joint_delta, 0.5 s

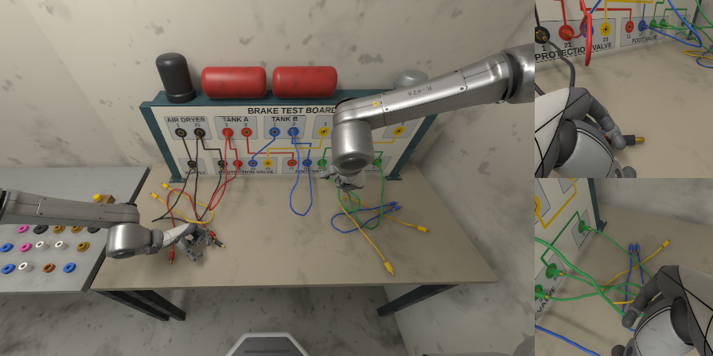R joints 100 60 -106 118 -109 73 6, 554 -199 243, 43 35 -83, 0 -92 -39, 12, tips 16 31 123, 18 71 124, 7 47 80, -11 44 71. L joints 61 71 -109 106 -134 -9 -109, 426 205 38, -25 -55 -79, -92 40 2, 11, tips 17 -31 122, 18 -70 123, 7 -47 80, -11 -43 71. Torso joints 826. Base. Head -1 47. Camera 135 1 704, 68 -1 -73, -1 -100 0

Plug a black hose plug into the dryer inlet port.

R501500500502500501503501t500500500i501500500m500500500r500500499 L638407366407427402610501t500500499i500500500m500500500r500500500
